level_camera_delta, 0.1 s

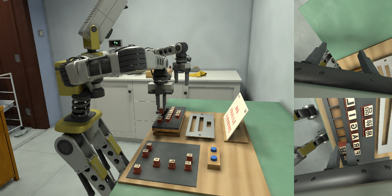R 52 336 990, 0 100 0, 96 0 -26, 16. L 198 295 1337, 0 100 0, 56 0 -83, 80. Base. Camera 448, -1 28 96, 100 5 0

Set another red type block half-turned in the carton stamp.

R500510500500500500490 B500500500
